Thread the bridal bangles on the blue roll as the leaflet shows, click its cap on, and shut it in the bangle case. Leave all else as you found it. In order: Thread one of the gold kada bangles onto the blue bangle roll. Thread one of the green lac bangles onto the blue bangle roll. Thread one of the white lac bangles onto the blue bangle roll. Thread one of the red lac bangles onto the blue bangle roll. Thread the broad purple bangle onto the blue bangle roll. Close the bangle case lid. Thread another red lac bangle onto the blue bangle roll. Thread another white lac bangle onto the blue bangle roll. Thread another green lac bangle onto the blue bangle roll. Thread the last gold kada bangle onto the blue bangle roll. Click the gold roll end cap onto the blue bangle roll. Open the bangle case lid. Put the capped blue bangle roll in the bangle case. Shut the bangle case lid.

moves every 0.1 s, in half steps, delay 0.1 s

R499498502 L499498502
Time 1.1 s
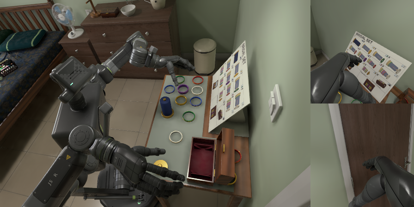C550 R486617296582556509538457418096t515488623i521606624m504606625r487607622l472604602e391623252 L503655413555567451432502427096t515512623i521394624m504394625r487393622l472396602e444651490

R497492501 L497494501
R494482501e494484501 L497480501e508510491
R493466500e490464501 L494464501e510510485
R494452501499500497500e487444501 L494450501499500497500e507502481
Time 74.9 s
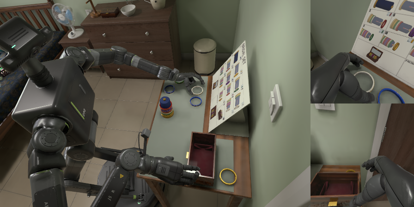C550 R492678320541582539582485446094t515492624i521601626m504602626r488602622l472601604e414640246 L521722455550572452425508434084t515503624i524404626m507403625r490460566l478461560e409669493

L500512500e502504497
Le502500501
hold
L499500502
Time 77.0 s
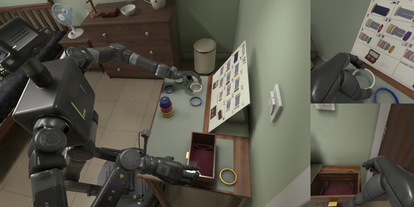C550 R492678320541582539582485446094t515492624i521601626m504602626r488602622l472601604e414641246 L518714452549572451424508436060t515491624i524421626m507412626r490460559l478460553e408667496

L430418449500514500500t500498500i500498500m500504500r500499502e472456537
L430420446500516500500i500498500r500500503l501501502e474456533
L430422446500516500500l501501502e476460527
L430418446498516499500r500500502l501500502e477460526
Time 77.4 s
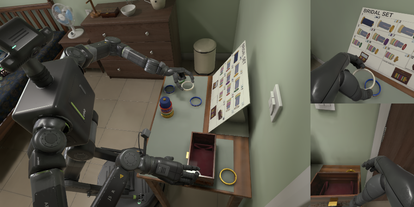C550 R492678320541582539582485446094t515492624i521601626m504602626r488602622l472601604e414641246 L505698442544572447418508443062t515492624i524418625m507412626r490459561l479460555e403659503

L430418446498516499500r500500502l500500502
L430420446499516502500t500498500r500500502l500500502
L430418446500516500500
L430420446500516500500m499503499
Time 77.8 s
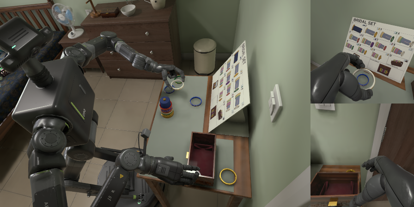C550 R492678320541582539582485446094t515492624i521601626m504602626r488602622l472601604e414641246 L493685433540572443414508450062t515492624i524418625m507413626r490459563l479461557e399652507

R500498500 L433444449500518500500r500500501
L438488452499520502500
L449536461499518502500m500502500l500500501
L465574473499516502500e482520498
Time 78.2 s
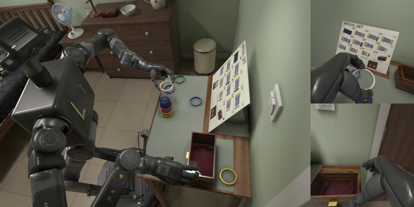C550 R492678320541582539582485446094t515492624i521601626m504602626r488602622l472601604e414640246 L478675422532572438408508462062t515493624i524418625m506413625r490459564l479461558e397648508

L479582484500514500500e483522497
L488566493500510500500e488518497
L493538496
L498516499
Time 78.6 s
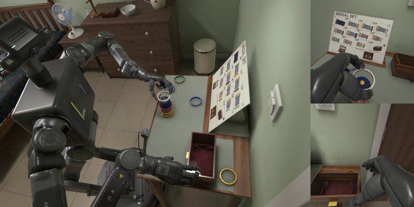C550 R492678320541582539582485445094t515492624i521601626m504602626r488602622l472601604e414640246 L474689419527572436405508470063t515493624i524418625m506413625r490459564l478461558e394652508

hold
hold
hold
L502508501
L503518502
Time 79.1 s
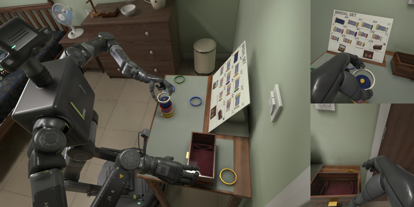C550 R492678320541582539582485446094t515492624i521601626m504602626r488602622l472601604e414640246 L473690419527572436405508470063t515493624i524418625m506413625r490459564l478461558e394653508

L503530502
L502534501
L500540500
L500540500
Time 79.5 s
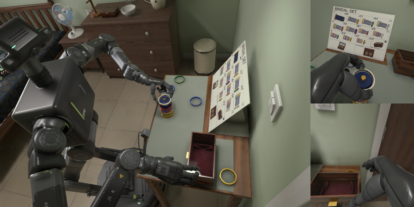C550 R492678320541582539582485445094t515492624i521601626m504602626r488602622l472601604e414640246 L474696419527572436405508470063t515493624i524418625m506413625r490459564l478461558e393655507

L499536502
L499526502
L500512500
hold
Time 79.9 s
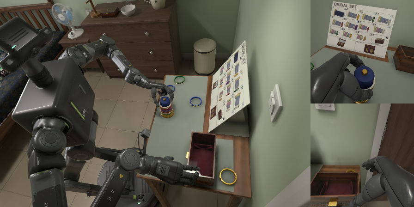C550 R492678320541582539582485445094t515492624i521601626m504602626r488602622l472601604e414640246 L474702419527572436405508470063t515493624i524418625m506413625r490459564l478461558e392659506

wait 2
Lt500499500m500501500
L500496504t501500500m500501500
L497492517500498500500t500501500i500499500m500499500
L490486534500496500500t500502500i500498500m500498500
L483478560500492500500t499503500i500496500m500497500
